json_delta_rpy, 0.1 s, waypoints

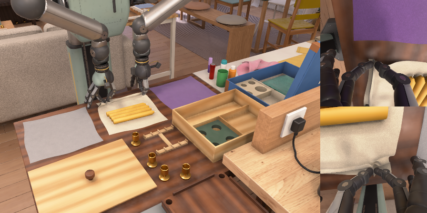R 343 -113 819, 0 0 -100, -13 -99 0, 0, tips 0 -9 145, 23 83 143, 0 8 147, -23 84 142. L 374 65 819, 0 0 -100, 99 -12 0, 0, tips 0 10 145, 23 -84 142, 0 -7 147, -23 -83 143. Base. Camera 1394 -515 1505, -70 46 -55, 55 83 0

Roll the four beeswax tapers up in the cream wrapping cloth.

{"right": {"position": {"x": 0.0, "y": -0.2, "z": -0.1}, "grip": 0.21, "thumb": {"thumb_x": 0.0, "thumb_y": -15.0, "thumb_z": -1.0}, "index": {"index_x": 0.0, "index_y": 16.5, "index_z": -10.9}, "middle": {"middle_x": 0.0, "middle_y": 15.0, "middle_z": -1.0}, "ring": {"ring_x": 0.0, "ring_y": 16.0, "ring_z": -11.0}}, "left": {"position": {"x": 0.5, "y": 0.5, "z": 0.7}, "grip": 0.21, "thumb": {"thumb_x": 0.0, "thumb_y": 14.0, "thumb_z": 0.0}, "index": {"index_x": 0.0, "index_y": -15.0, "index_z": -10.0}, "middle": {"middle_x": 0.0, "middle_y": -16.0, "middle_z": 0.0}, "ring": {"ring_x": 0.0, "ring_y": -16.0, "ring_z": -10.0}}}
